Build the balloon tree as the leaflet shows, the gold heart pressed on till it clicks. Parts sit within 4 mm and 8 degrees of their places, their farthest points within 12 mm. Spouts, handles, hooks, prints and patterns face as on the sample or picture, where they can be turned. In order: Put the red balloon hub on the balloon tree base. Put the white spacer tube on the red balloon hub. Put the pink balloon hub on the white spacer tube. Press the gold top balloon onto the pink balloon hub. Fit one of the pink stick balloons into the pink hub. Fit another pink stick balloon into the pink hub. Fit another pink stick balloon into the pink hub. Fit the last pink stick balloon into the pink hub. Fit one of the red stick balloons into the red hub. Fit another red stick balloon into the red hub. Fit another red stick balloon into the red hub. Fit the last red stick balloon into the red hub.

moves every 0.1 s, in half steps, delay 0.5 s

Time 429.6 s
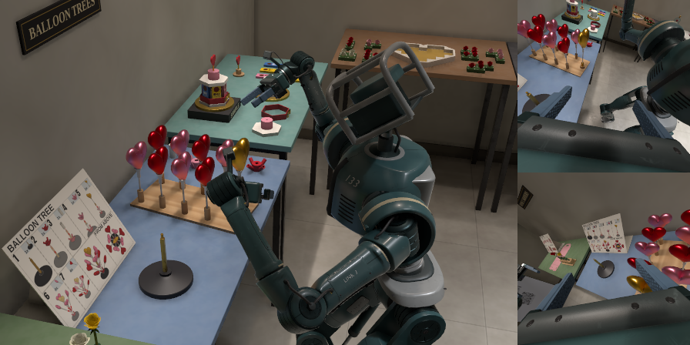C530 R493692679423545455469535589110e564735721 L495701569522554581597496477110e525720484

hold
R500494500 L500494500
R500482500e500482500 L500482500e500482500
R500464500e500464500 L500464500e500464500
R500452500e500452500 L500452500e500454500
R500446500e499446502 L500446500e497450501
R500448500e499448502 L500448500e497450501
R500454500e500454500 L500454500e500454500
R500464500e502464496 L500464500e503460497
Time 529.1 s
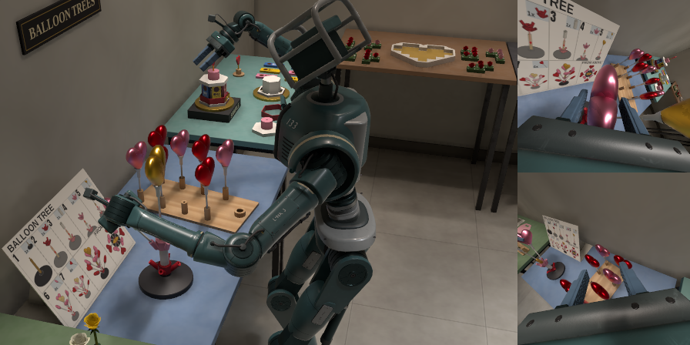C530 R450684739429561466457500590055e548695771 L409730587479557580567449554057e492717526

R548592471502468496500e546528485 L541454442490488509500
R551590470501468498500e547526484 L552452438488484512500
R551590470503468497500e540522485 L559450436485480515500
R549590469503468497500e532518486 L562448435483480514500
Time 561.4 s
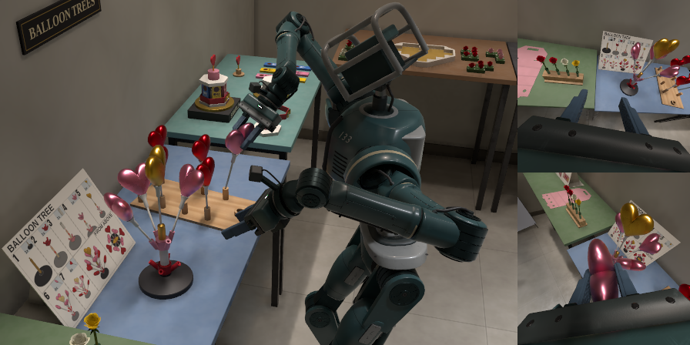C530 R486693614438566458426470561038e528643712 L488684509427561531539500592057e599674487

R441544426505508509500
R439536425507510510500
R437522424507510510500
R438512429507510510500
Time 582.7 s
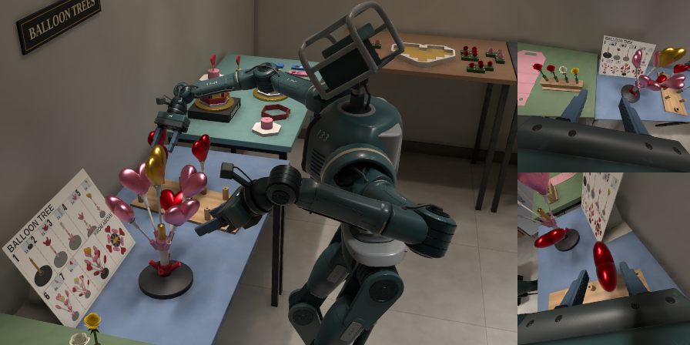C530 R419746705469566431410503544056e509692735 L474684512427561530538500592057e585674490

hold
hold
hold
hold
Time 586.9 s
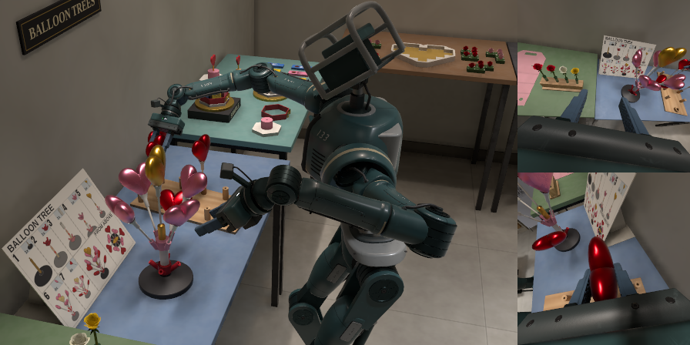C530 R416744697470567432408500540037e505690732 L474684512427561530538500592057e585674490

R448446494519532506500
R448448494519532506500
R448448494517534505500e476462455
R450448495517534505500e474468449
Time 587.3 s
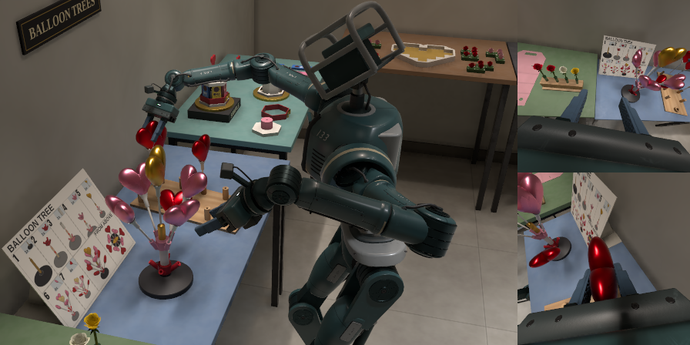C530 R410731696461571441414495551037e505681731 L474684512427561530538500592057e585674490

R451448498517532505500e471476443
R455452498517530505500e471480441
R462460496515526505500e472488444
R470470498512520503500e477496453
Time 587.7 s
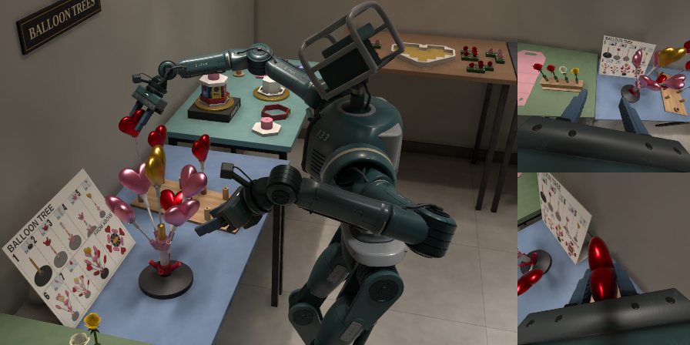C530 R398718695445576465431482570037e502671724 L474684512427561530538500592057e585674490

R481480498508514501500
R491490500
hold
hold
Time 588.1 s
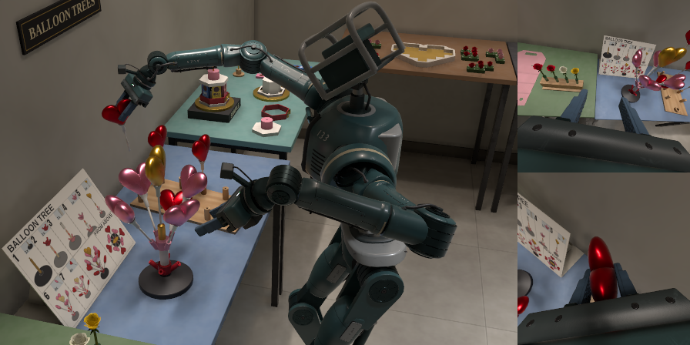C530 R387708694437577488449471581037e496666712 L474684512427561530538500592057e585674490

hold
hold
B499503503
B497507509
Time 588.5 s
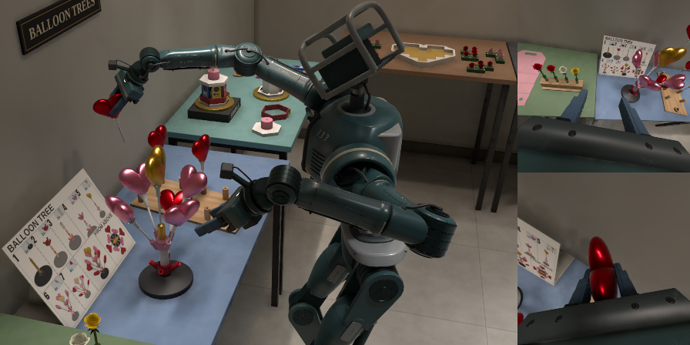C530 R383703694435576500459465584037e493665704 L474684512427561530538500592057e585674490

B495512516
B493517522
B491522527
B489526533
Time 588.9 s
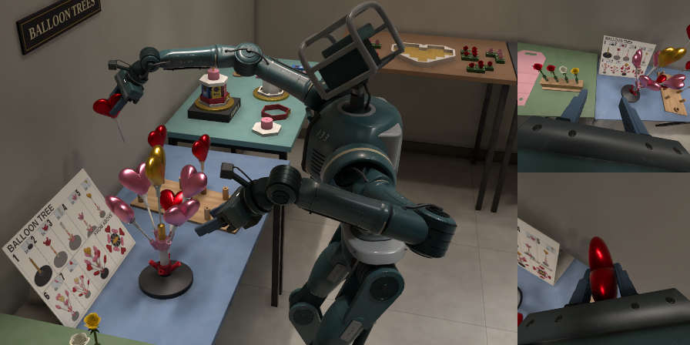C530 R383703694435576500458465584037e493665705 L474684512427561530538500592057e585674490

B487529537
R501498498 B486533541
B485535544
B484536546
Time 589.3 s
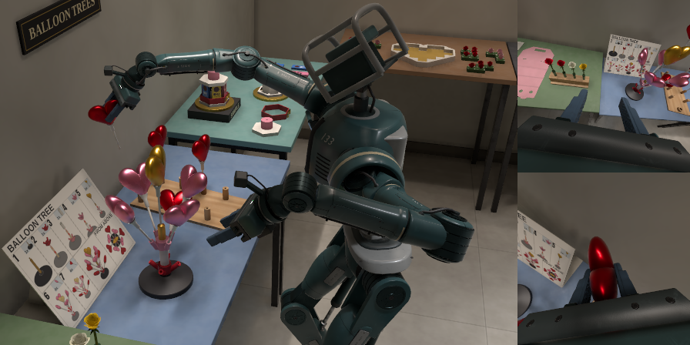C530 R382703678435576496454465582037e491665697 L482684501426562527534500594057e593674486

B484536547
B484537548
B484536546
B484536545
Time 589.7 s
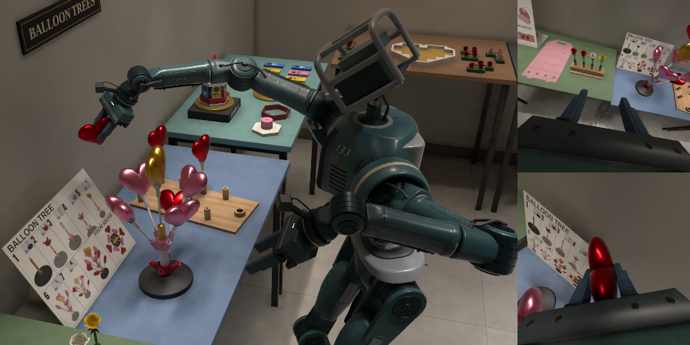C530 R383703643436576489445465576037e489665675 L502684479423561518523500597057e613674477

B485533542
B487531540
B489527535
B490524530
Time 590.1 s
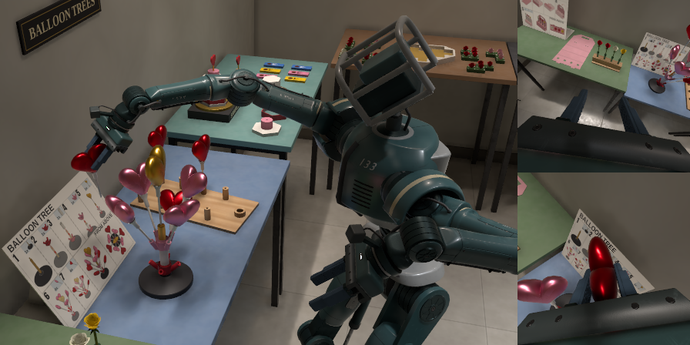C530 R389703601438576480435465567037e490665648 L530684455421561507509500600057e639674468

B492520525
B494515519
B496510513
R497502501498500499500 B498504506
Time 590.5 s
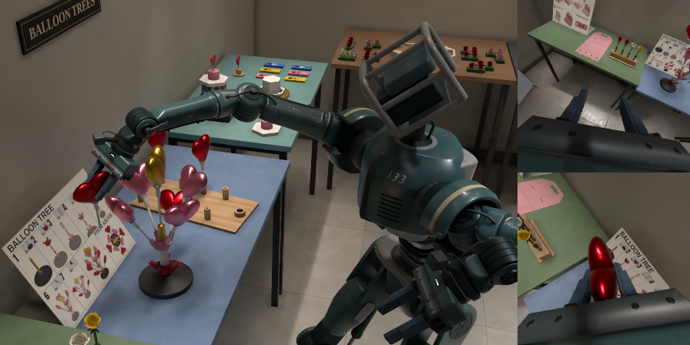C530 R398703569441576474428464560037e494665623 L555684439421561499498500600057e665674464

hold
hold
hold
hold
